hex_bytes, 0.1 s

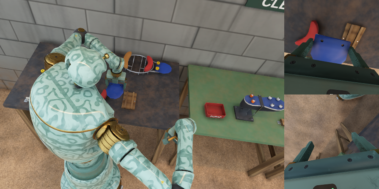R 277 1013 422, -1 100 0, -65 -1 76, 110. L -54 1083 842, -2 100 0, 99 2 -11, 101. Base. Camera 1218, 9 81 58, 99 -11 0

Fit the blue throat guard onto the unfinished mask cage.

8008008008008008000008008008008008008001FE6F48B07FB
